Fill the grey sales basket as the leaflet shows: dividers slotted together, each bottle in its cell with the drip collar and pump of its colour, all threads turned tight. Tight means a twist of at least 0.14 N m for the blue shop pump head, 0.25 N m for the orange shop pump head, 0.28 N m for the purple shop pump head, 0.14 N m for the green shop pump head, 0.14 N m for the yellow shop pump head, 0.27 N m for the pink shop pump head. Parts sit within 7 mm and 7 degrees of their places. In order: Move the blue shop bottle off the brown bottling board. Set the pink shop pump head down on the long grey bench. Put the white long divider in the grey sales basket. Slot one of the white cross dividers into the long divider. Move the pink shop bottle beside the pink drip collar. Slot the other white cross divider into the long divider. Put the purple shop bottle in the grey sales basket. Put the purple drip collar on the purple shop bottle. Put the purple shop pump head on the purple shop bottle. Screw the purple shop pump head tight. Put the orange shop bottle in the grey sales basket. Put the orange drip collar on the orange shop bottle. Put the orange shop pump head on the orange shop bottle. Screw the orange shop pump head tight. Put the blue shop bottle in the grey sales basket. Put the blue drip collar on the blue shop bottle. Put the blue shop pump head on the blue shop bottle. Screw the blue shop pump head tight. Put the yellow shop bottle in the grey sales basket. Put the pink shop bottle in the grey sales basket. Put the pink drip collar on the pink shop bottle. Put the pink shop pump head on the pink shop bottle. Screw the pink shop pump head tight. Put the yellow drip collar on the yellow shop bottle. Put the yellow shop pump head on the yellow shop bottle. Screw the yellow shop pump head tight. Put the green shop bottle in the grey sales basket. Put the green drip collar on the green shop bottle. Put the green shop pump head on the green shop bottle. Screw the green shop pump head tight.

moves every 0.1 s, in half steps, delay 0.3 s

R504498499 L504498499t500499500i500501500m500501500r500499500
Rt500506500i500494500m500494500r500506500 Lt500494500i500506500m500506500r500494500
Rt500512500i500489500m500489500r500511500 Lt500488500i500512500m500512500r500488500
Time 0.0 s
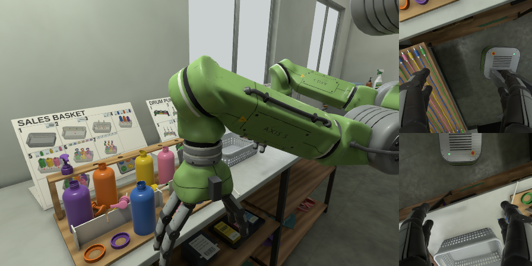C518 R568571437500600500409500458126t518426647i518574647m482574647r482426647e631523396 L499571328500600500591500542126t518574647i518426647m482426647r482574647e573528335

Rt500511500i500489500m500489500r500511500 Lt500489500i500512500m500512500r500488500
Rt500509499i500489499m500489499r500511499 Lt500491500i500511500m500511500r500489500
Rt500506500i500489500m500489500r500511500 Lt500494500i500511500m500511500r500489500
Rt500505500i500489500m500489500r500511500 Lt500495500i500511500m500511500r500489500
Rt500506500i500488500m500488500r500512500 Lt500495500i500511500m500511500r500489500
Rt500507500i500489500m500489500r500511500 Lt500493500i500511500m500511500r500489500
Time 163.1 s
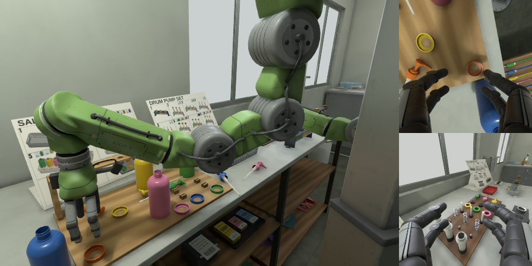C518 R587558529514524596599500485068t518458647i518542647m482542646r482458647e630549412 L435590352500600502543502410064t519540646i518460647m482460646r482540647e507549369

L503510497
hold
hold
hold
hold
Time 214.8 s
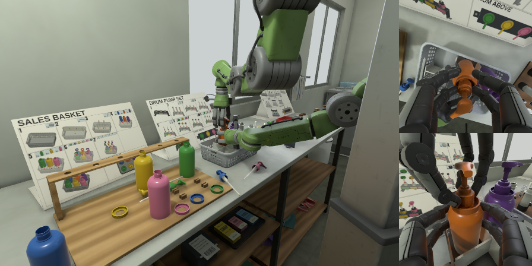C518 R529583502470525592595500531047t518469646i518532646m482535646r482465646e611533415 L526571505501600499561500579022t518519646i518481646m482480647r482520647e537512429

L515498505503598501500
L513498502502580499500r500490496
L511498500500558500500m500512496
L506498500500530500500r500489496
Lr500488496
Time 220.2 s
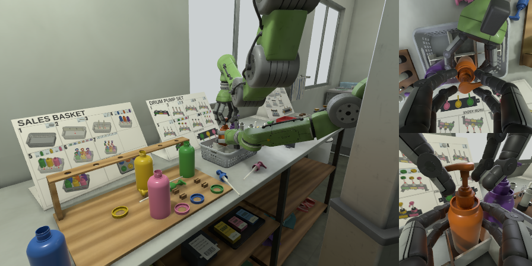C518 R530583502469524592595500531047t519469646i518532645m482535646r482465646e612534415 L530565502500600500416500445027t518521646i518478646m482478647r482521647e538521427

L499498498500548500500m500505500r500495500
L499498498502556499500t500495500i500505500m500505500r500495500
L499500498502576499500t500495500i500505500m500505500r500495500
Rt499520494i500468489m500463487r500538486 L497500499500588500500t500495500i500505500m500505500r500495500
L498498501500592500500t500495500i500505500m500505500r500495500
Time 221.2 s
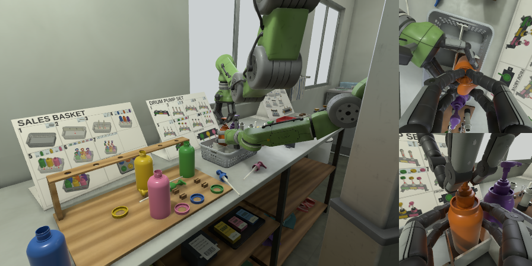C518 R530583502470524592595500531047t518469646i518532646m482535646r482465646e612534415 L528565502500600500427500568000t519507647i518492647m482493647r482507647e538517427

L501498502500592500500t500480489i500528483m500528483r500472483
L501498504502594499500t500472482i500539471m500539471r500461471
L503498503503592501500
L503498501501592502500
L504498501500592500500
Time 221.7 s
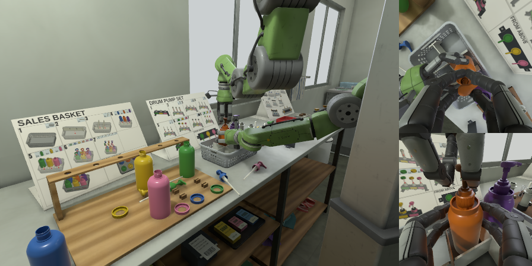C518 R530583502470524592595500531047t518469646i518532646m482535646r482465646e612534415 L528565503501600500507500600000t519504645i518495646m482495646r482504646e538514427

L504498501500594500500r500463472
L504500501502594499500
L504500501502592499500
L504498499500592500500
L506498498500582500500
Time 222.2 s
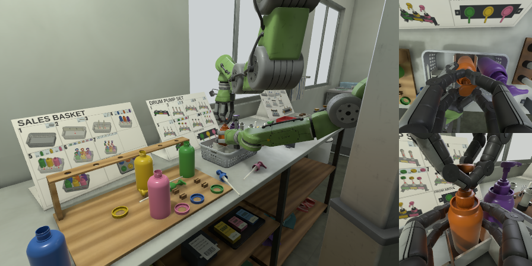C518 R530583502470524592595500531047t518469646i518532646m482535646r482465646e612534415 L529565504501600500582499558000t519504645i518495646m482495646r482504645e538510427

L506500498500564500500t499476485i500535476m500535476r500466476
L504500499500540500500t499475483i500539472m500537472r500462472
R500500500 L501500497500518500500i500539471
Lr500461471
L501502497501502502500
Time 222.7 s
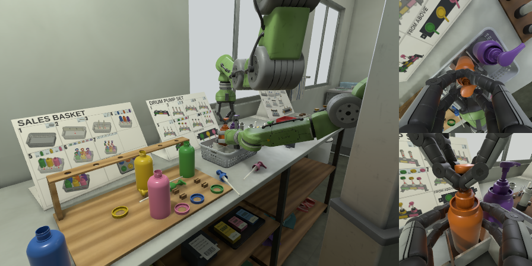C518 R530583502470524592595500531047t518469646i518531645m482535646r482465646e611534415 L530565504501600500600499496000t520502645i518494646m482496645r482505646e538507427

Rt500521494r500539485
hold
L503500497500504500500
L503502497500510500500
L501502497499512503500
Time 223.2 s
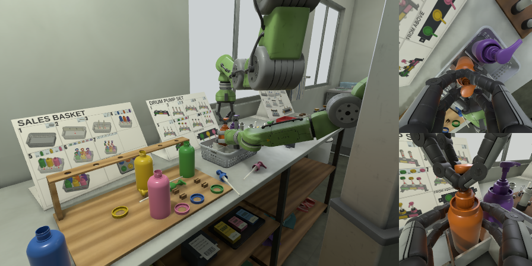C518 R530583502470524592595500531047t519469646i518531645m482535646r482465646e611534415 L530565504501600500600499494000t520502645i518494646m482497645r482505646e538507427

L501502497499514503500
L501502497500512500500
hold
hold
L501500497499486503500i500539471m500535473r500461471
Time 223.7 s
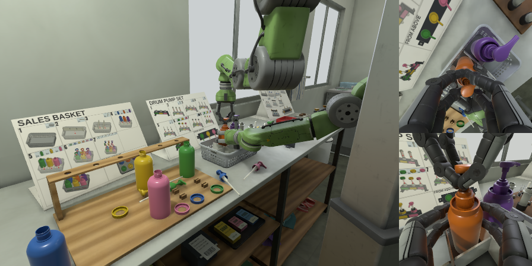C518 R530583502470524592595500531047t519469646i518531645m482534646r482465646e611534415 L530565504501600500599499485000t520502644i518493646m482497645r482506646e538507427

L501500497499466503500t499485490i500529481m500525483r500471481
L499502496500446500500t499504499i500506495m500502496r500495495
L499502496500432500500t499516502i500488500m500485501r500513500
L499498498498440501500t499517502i500484502m500483502r500515501
L499498498499458503500t500516502i500485502
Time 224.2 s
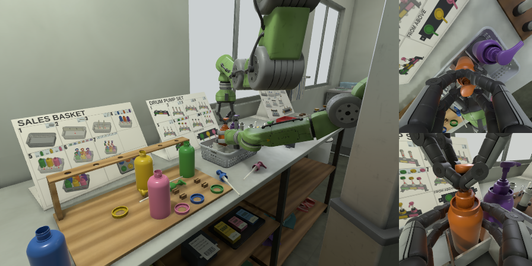C518 R530583502470524592595500531047t519469646i518531645m482535646r482465646e611534415 L529565504501600500600499503000t519504645i518494646m482496645r482506646e538507427

L502498499501476502500t500508501m500492501
L503496497500490500500t500501500r500503500
L501480497
L499466498t500498500
L502456499
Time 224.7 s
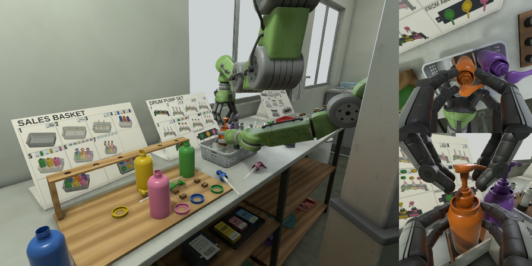C518 R530583502470524592595500531047t519469646i518531645m482535646r482465646e611534415 L529565503501600500590500544028t518523647i518479646m482479647r482520647e538510427

L502456499
L502472499
hold
hold
Rt499515497i501476494m501471492r501530491 Lt500502500i500497500m500497500r500503500
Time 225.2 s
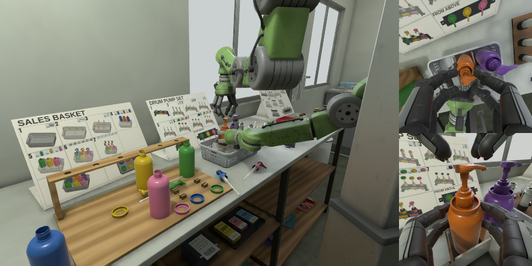C518 R530583502469524592595500531047t519469646i518531645m482535646r482465646e611534415 L529556504501600500590499544026t518521647i518479646m482479646r482521647e538505428

Rt500505499i500491498m500490498r500511498 Lt500508500i500492500m500492500r500508500
Rt500499500i500501500m500501500r500500501 Lt500513500i500487500m500487500r500514500
Rr500499500 Lt500515500i500485500m500484500r500516500
Rt500499500i500501500m500501500r500499500
Rt500499500i500502500m500502500r500499500 Li500493500m500493500
Rt500494500i500506500m500505500r500495500
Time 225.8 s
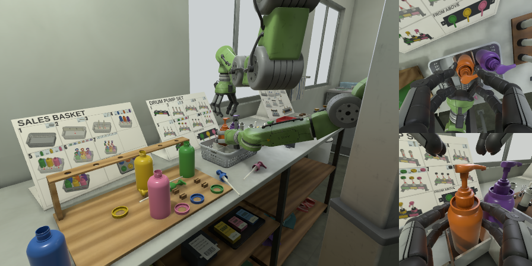C518 R530583502469524592595500531051t519466646i518533646m482537646r482463647e611534415 L529556504501600500590500543049t518533647i518468647m482468647r482533647e538505428

Rt500492500i500509501m500507501r500493500
Rm500505501r500495500 Lt500501500
Ri500504500m500501500r500499500
R502496495i500501500m500499500 L499496496
R507494485t499500500 L480488492500496500500
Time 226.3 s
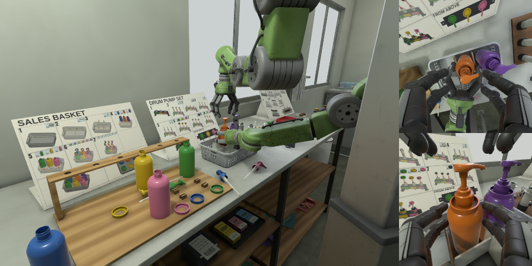C518 R530584502469524592595500531064t519460646i518540646m482542646r482457646e611534415 L529556504501600500590500543061t518538647i518461647m482461647r482539647e538505428

R511490471r500501500 L457480486500494500500
R515488458 L431480474500490500500
R516488456 L412486462500486500500
R514490461 L404492452500484500500
R509492473 L401496451501484502500
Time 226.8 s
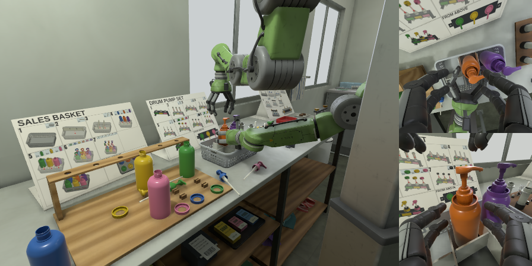C518 R532582496469525592595500532069t518458646i518542646m482542646r482457647e616535411 L519553501501600500588499548062t518539647i518461646m482461647r482539647e534504426

R506494487 L403500450499486503500
L403500450498486501500
L404498452500484500500
L405498449500484500500
L406498445499486503500
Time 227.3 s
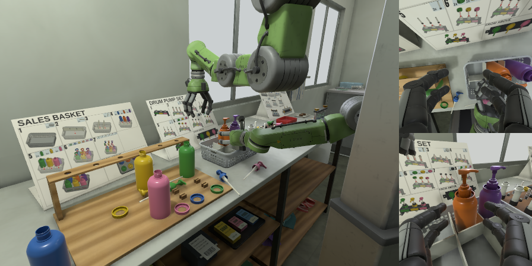C518 R533580490469524592595500532069t518458646i518542646m482542646r482457647e620535409 L492552488501600500580499560062t518539647i518461646m482461647r482539647e524504419

L409498442499486503500
L413498436499484503500
L417498430499484503500
L422498426501484502500
L425498421500484500500
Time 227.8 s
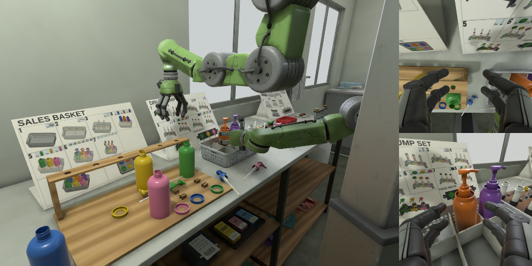C518 R533580491469524592595500532069t518458646i518542646m482542646r482457647e620535409 L465552473501600500570499571062t518539647i518461646m482461647r482539647e514503414

L431498416498486501500
L436496412499486503500
L439496409499484503500
L442498406498484501500
L446498405498486501500
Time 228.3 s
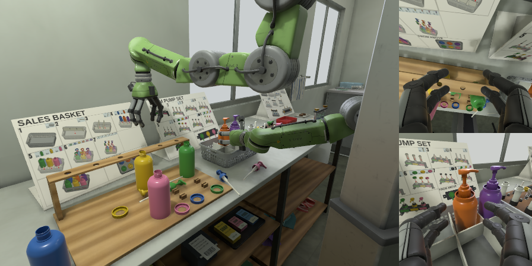C518 R533580491469524592595500532069t518458646i518542646m482542646r482457647e620535409 L445552451501600501559499581062t518539647i518461646m482461647r482539647e506503406

L449498401500486500500
L455498399501484502500
L462498397499484503500
L468498395498486501500
L474498393498486501500
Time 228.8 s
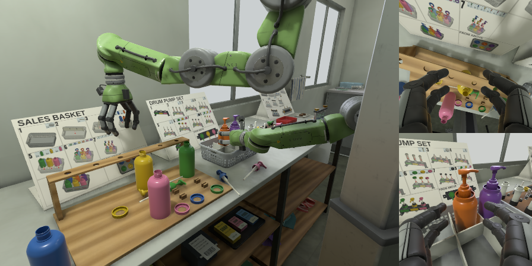C518 R533580491469524592595500532069t518458646i518542646m482542646r482457647e620535409 L429552424501600501547499588062t518539647i518461647m482461647r482539647e500502396

L479498390498484501500
L484498391498484501500
L489498389500486500500
L494500389500486500500
L496498389498484501500
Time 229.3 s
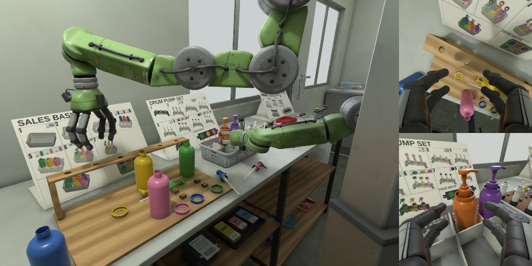C518 R533580491469524592595500532069t518458646i518542646m482542646r482457647e620535409 L421552395500600500533499594062t518539647i518461646m482461647r482539647e497501385

L496498391498484501500
L498504390498484501500
L503512390498484501500
L511526394498484501500
L517538400498486501500
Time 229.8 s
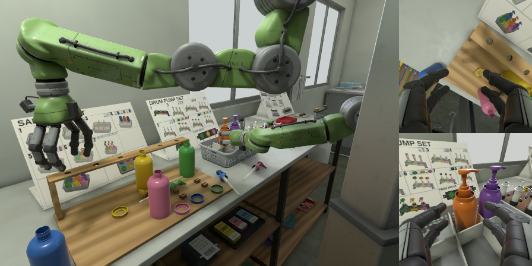C518 R533580491469524592595500532069t518458646i518542646m482542646r482457647e620535409 L419553364500600501519499598062t518539647i518461647m482461647r482539647e495501373

L523546406498486501500
L524546419498488501500
L518540444498492501500
L512532468499494503500
L506518487
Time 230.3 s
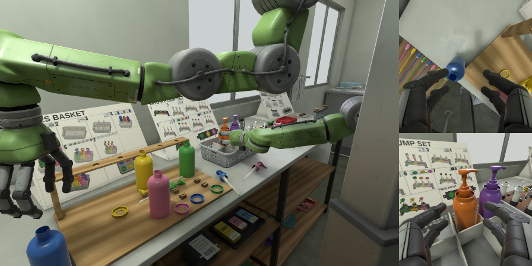C518 R533580490469524592595500532069t518458646i518542646m482542646r482457647e620535409 L423564338501600500506500600062t518539647i518461646m482461647r482539647e496505363

L503504497500500500500
hold
hold
hold
hold
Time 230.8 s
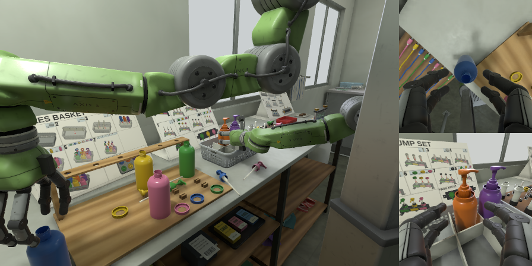C518 R533580490469524592595500531069t518458646i518542646m482542646r482457647e620535409 L424568334500600500503500600062t518539647i518461647m482461647r482539647e497507361

hold
L504498501
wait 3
L503518501
L503540501
L503550501
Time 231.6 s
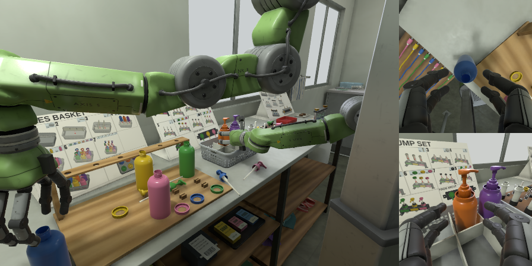C518 R533580490469524592595500531069t518458646i518542646m482542646r482457647e620535409 L425568334500600500503500600062t518539647i518461646m482461647r482539647e497507361

L502548499
L504538499
L504524499
L502512499
hold
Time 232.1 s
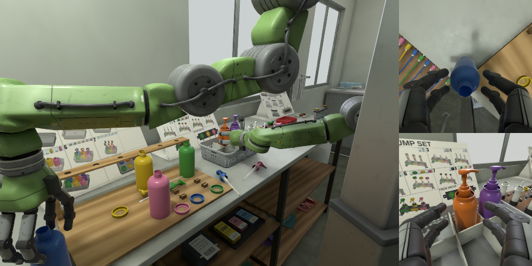C518 R533580490469524592595500532069t518458646i518542646m482542646r482457647e620535409 L425580334501600500503500600062t518539647i518461647m482461647r482539647e497512361

hold
hold
Lt500494500i500506500m500506500r500494500
Lt500489500i500511500m500511500r500489500
Lt500488500i500512500m500512500r500488500
Lt500497499i500504499m500504499r500496499
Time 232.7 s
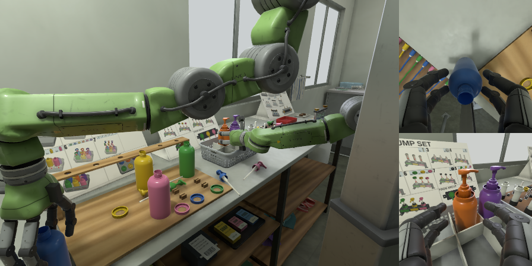C518 R533580490469524592595500531069t518458646i518542646m482542646r482457647e620535409 L425582334500600500503500600061t518538647i518462647m482462647r482538647e497512361

Lt500492497i500511497m500511497r500489497
Lt500486495i500520494m500520494r500481494
Lt500483495i500524493m500524493r500477493
hold
R509490501500502500500 L503484501
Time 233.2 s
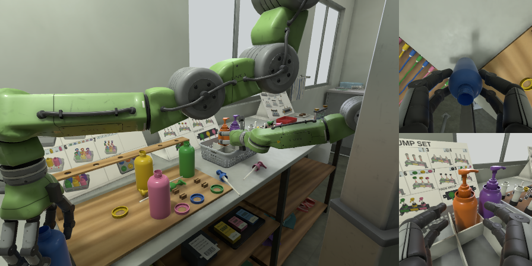C518 R533580490469524592595500531069t518458646i518542646m482542646r482457647e620535409 L425582334500600500503500600045t518530646i518469646m482470646r482530646e497512361

R522474507498506501500 L501462502i500522494m500522494
R540460515498510501500 L494436502500498500500
R558450524497512499500 L487412505500496500500
R572452529497516499500 L482398509
R583464534498522501500 L482394509500498500500
R586476537500524500500 L480394516500496500500
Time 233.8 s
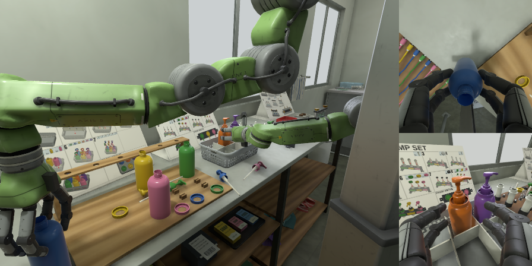C518 R539574493474526593596500527069t518458646i518542646m482542646r482457647e626534407 L423572334500600500502500600043t519529646i518471646m482471646r482530646e496508361

R588488538502522499500 L479398529
R591498539502520499500 L482408549501498497500
R593500539502520499500 L485424569501496497500
R593500539502520499500 L489446587500496500500
R593500539502520499500 L493468598500496500500
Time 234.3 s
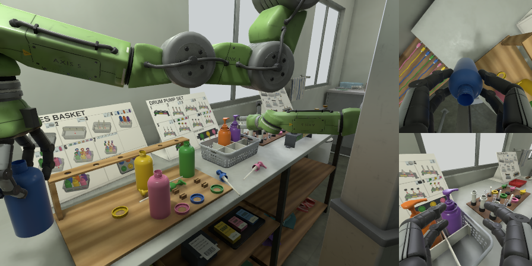C518 R563567503492527596600500509069t518458646i518542646m482542647r482457647e634533405 L418544340499600500500500600043t519529646i518471646m482471646r482530646e490493363

R591500539503520501500 L498484605500496500500
R593500539502520499500 L498494607500496500500
R588502538502520499500 L498498607
R581510535502520499500 L498498607502498499500
R565518526502516499500 L500498606502496499500
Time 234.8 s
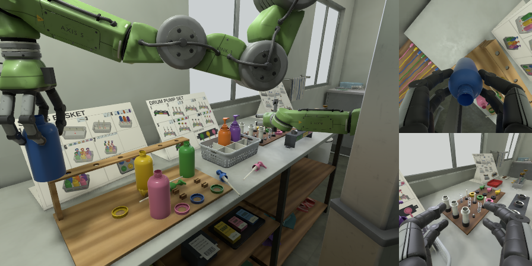C518 R588567514509526596600500491069t518458646i518542646m482542647r482457647e639533403 L415534366500600499496501600043t519529646i518471646m482471646r482530646e490490375

R544520516504510501500 L507500606
R524518506502506499500 L512498604503498501500
R511508500 L520498603503496501500
R504500499 L527498603
L532498601500498500500
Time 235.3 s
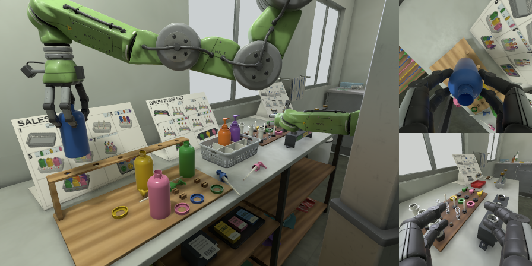C518 R606571521522524595597500477069t518458646i518542646m482542647r482457647e638535404 L415534396500600499493501600043t519529646i518471646m482471646r482530646e489491387

L539498596500496500500
L546498596
L549498595502498499500
L552496592502496499500e523498539
Re499498503 L558496590e527492535
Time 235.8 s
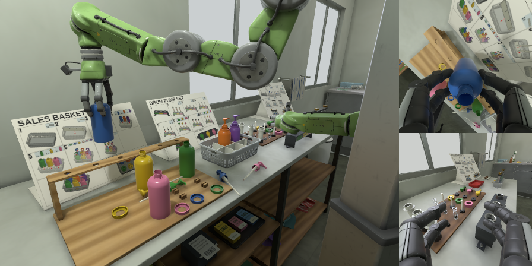C518 R606572521523524594597500477069t518458646i518542646m482542647r482457647e638535404 L423534424500600499490501599043t519529646i518471646m482471646r482530646e493493400

L564498588500498500500e527500535
L569500584500498500500e527506535
Re500502500 L572496580502496499500e534496528
L578496574502496499500e533496526
L582498568e535506526
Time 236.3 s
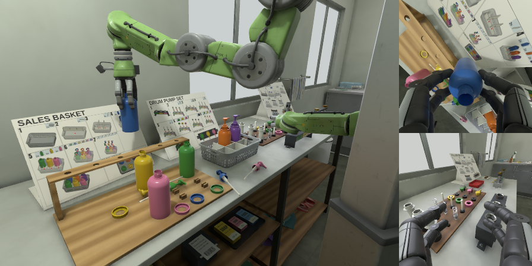C518 R606572521523524594597500477069t518458646i518542646m482542647r482457647e638535404 L438534450500600499487501599043t519529646i518471646m482471646r482530646e501493410

L587498564502498499500e538502522
Re499498503 L590498561502496499500e541496519
L593498556500496500500
L595498551
L598500547502498499500
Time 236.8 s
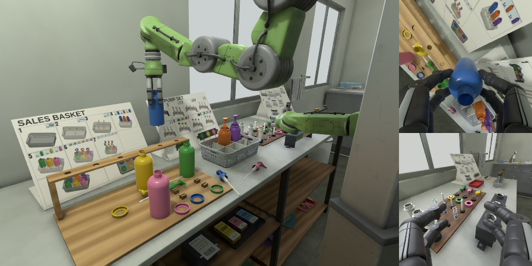C518 R606571521523524594597500477069t518458646i518542646m482542647r482457647e638535404 L460534470500600500484500599043t519529646i518471646m482471646r482530646e512493416

L597506546502496499500
L596516542
Re498502501 L595532534499496498500e539516507
L589550523
L583564510
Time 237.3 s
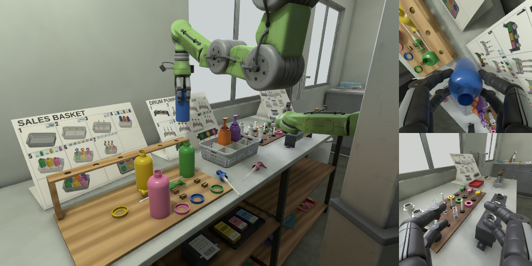C518 R606572521523524594597500477069t518458646i518542646m482542647r482457647e638535404 L484535483499600500481500598043t519529646i518471646m482471646r482530646e521495419

L573572503502498499500
L568574499502496499500
L552564498
L533550497
L515530499
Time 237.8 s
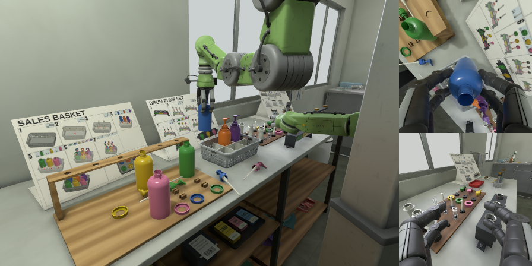C518 R606572521523524594597500477069t518458646i518542646m482542647r482457647e638535404 L509552489499600500478500598043t519529646i518471646m482471646r482530646e532508417

L506512498
hold
hold
hold
hold
